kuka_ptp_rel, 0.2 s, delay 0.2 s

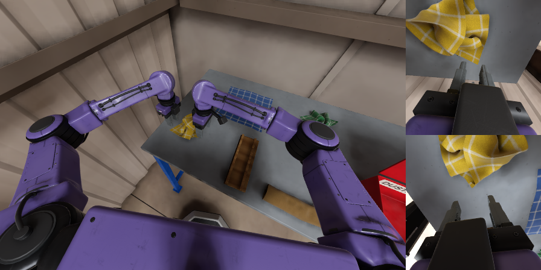R joints 82 4 95 75 -62 -113 36, 500 65 73, 0 0 -100, 94 -34 0, 60. L joints 77 48 102 96 -61 -114 -30, 530 217 74, 0 0 -100, -91 42 0, 30. Torso joints 747. Base. Head 9 56. Camera 120 11 600, 55 8 -83, 15 -99 0

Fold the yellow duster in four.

R: PTP_REL {A1 -0.91, A2 -0.84, A3 -0.02, A4 -0.91, A5 -1.22, A6 0.52, A7 -2.84}
R: GRIP(45.0)
L: PTP_REL {A1 -0.84, A2 -0.29, A3 -0.27, A4 -0.37, A5 -0.71, A6 0.82, A7 -1.01}
